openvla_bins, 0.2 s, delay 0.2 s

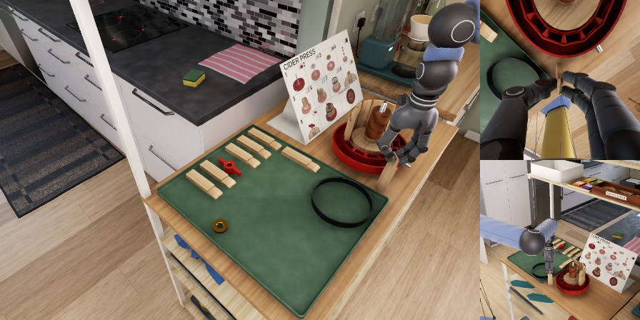R 446 -12 871, 2 72 70, 100 -3 0, 5, tips 0 -15 176, 15 13 178, -15 12 178. Base. Camera 736, -1 -72 -69

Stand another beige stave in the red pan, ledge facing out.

123 117 118 128 157 156 0 128 128 128 128 128 128 128 128 128 128 128 128
